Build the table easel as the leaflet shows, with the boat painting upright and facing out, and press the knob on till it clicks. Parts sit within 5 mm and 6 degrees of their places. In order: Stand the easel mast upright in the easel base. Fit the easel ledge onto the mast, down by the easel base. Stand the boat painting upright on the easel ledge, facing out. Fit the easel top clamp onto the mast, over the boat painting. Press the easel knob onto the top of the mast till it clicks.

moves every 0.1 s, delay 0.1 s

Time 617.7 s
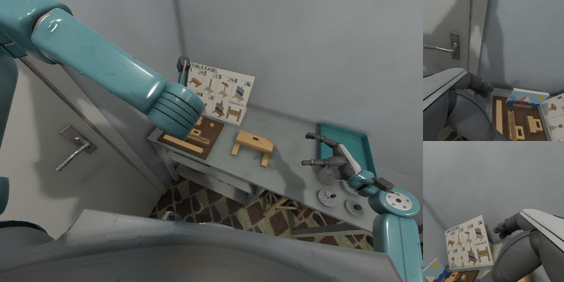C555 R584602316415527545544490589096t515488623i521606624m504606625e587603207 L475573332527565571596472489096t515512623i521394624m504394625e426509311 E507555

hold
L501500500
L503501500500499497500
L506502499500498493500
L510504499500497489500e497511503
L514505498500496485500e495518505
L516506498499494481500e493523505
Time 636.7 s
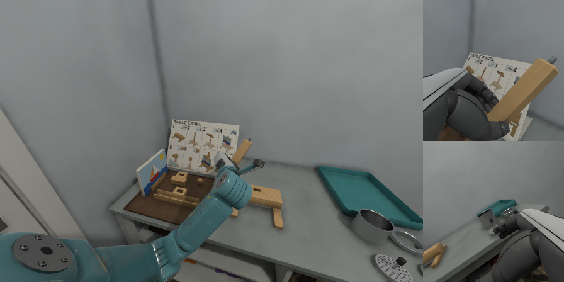C527 R603611241449527582583491555096t515488623i521606624m504606625e551608145 L524577363547554569570525433024t515474624i520435625m504434625e470609297 E538526

L530495501508489486500e530494492
L529496501508489486500e530493493
L530496501508489486500e528489497
L530497501507489486500e525484506
L530499502507489486500e523479512
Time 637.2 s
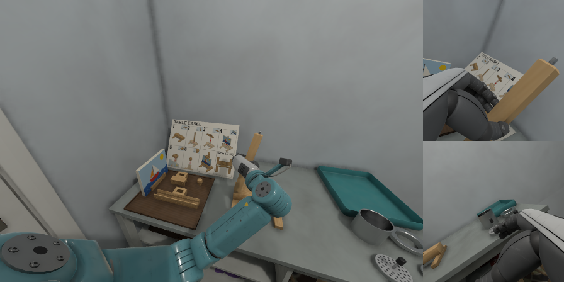C527 R603611241449527582583491555096t515488623i521606624m504606625e551608146 L539574365542532585587513452024t514474624i520435625m504434625e484604295 E538526

L528502503507489487500e523477513
L524504502507491488500e521479509
L519506501505493491500e517482506
L511506501502496494500e510488505
L505505501501498497500e504494504
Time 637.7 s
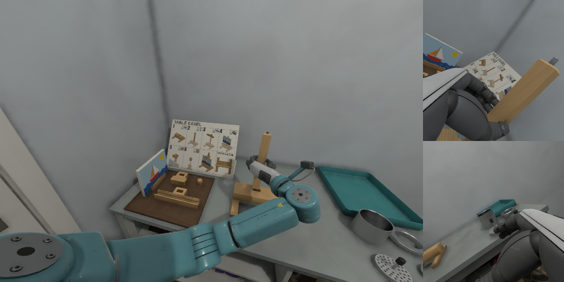C527 R603611241449527582583491555096t515488623i521606624m504606625e551608146 L550576366533516593594501467024t514474624i520435625m504434625e494595299 E538526

L501504501e501498503
hold
hold
hold
L500501500
L500503500e499499504
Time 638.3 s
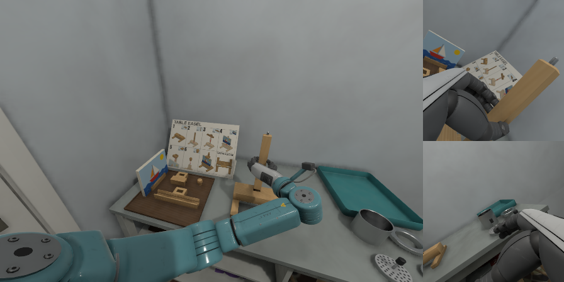C527 R603611241449527582583491555096t515488623i521606624m504606625e551608146 L551577366532516593594500467024t514474624i520435625m504434625e494594300 E538526

L499506501501499499500e498498505
L499508501e497498505
L500507500e497499504
L500508500e498500503
L500509500e498501501
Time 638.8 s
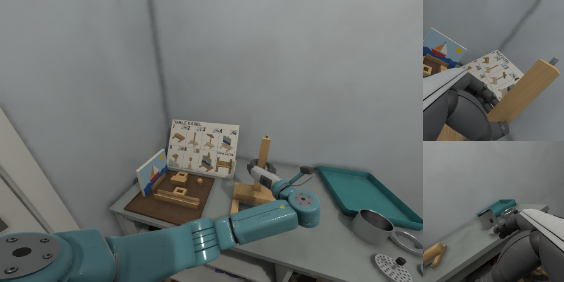C527 R603611241449527582583491555096t515488623i521606624m504606625e551608146 L550580367532514594595500468024t514474624i520435625m504434625e492593302 E538526

L500510500
L500511500
L500513500
L500513500
L500513500
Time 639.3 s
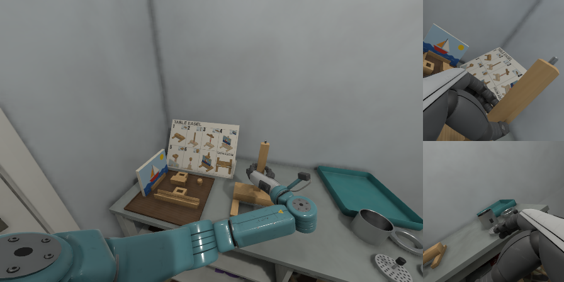C527 R603611241449527582583491555096t515488623i521606624m504606625e551608146 L550587367532514594595500468024t514474624i520435625m504434625e492595301 E538526

L500510500
L500507500e499499503
L500503499
L500502500
hold
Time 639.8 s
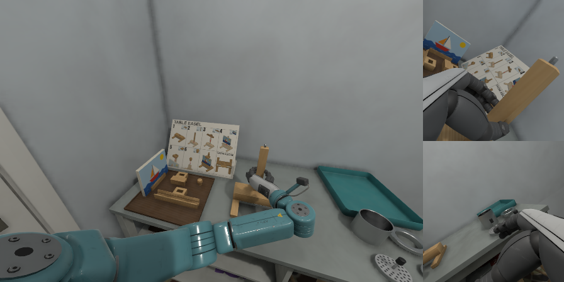C527 R603611241449527582583491555096t515488623i521606624m504606625e551608146 L551590367532514594595500468025t515474624i520435625m504434625e491595301 E538526

hold
L500501500t501479494i500514496m501507498
Lt500493498i500505499m500502499
Lt500501500i500499500m500499500
Lt500501500i500499500
Lt500501500i500498500m500498500
Lt500502500i500498500m500498500
Lt500505500i500495500m500494500
Lt500506500i500493500m500493500
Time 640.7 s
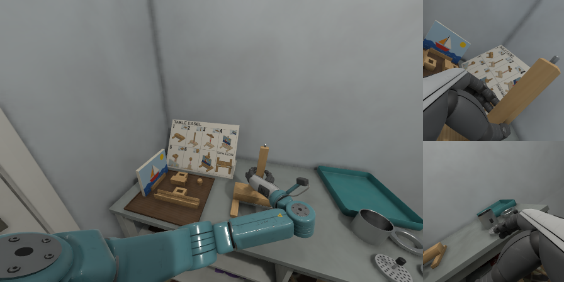C527 R603611241449527582583491555096t515488623i521606624m504606625e551608146 L550590367532515594595500468033t515478624i520430626m504430625e491595301 E538526

L499499499
L498498495i501497500
L495497490e496508494
L490494485499501501500t501500500e491513492
L484488485497503502500t501503500i500496500m500497500e483514497
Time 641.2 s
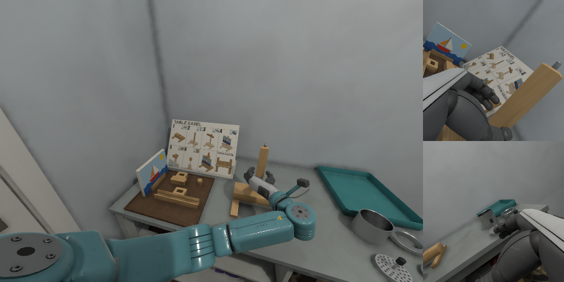C527 R603611241449527582583491555096t515488623i521606624m504606625e551608146 L548588363532515593594500467043t515482624i521425626m504425625e489598299 E538526

L475479495494507503500t500509500i500491500m500491500
L467473505492510505500t500514500i500486500m500486500
L462470511490512506500t500517500i500484500m500483500
L461470513489514506500t500513500i500488500
L460472512490515506500e469503510
